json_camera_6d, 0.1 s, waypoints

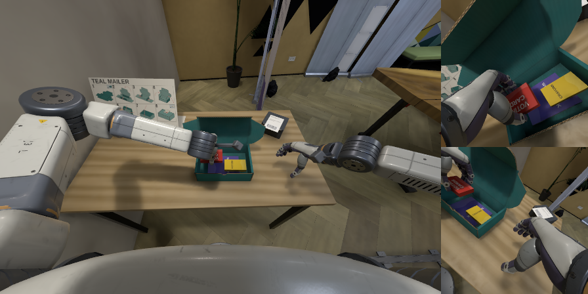R 250 64 561, -25 65 72, -27 -76 59, 80, tips 15 -1 124, 21 95 125, 4 94 125, -12 95 122, -28 96 106. L -34 27 623, 0 60 80, -1 80 -60, 54, tips 15 -2 124, 21 -71 125, 5 -71 125, -13 -71 122, -28 -90 109. Base. Head 0 52. Camera 1399, 0 -62 -79
{"right": {"position": [0.250, 0.064, 0.561], "rotation": [-0.930, 0.041, -0.365, -0.265, -0.762, 0.591], "gripper": 0.080, "thumb": [0.015, -0.001, 0.124], "index": [0.021, 0.095, 0.125], "middle": [0.004, 0.094, 0.125], "ring": [-0.012, 0.095, 0.122], "little": [-0.028, 0.096, 0.106]}, "left": {"position": [-0.034, 0.027, 0.623], "rotation": [1.000, 0.007, -0.007, -0.009, 0.803, -0.596], "gripper": 0.054, "thumb": [0.015, -0.002, 0.124], "index": [0.021, -0.071, 0.125], "middle": [0.005, -0.071, 0.125], "ring": [-0.013, -0.071, 0.122], "little": [-0.028, -0.090, 0.109]}, "base": [0.000, 0.000, 0.000], "head": [0.001, 0.907]}

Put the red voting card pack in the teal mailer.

{"right": {"position": [0.250, 0.064, 0.562], "rotation": [-0.932, 0.035, -0.359, -0.257, -0.763, 0.593], "gripper": 0.080, "thumb": [0.015, -0.001, 0.124], "index": [0.021, 0.093, 0.126], "middle": [0.004, 0.093, 0.125], "ring": [-0.012, 0.096, 0.122], "little": [-0.028, 0.097, 0.106]}, "left": {"position": [-0.034, 0.029, 0.626], "rotation": [1.000, -0.005, -0.004, 0.002, 0.805, -0.593], "gripper": 0.039, "thumb": [0.014, -0.015, 0.124], "index": [0.021, -0.066, 0.124], "middle": [0.005, -0.066, 0.124], "ring": [-0.013, -0.069, 0.122], "little": [-0.028, -0.090, 0.109]}, "base": [0.000, 0.000, 0.001], "head": [0.001, 0.907]}
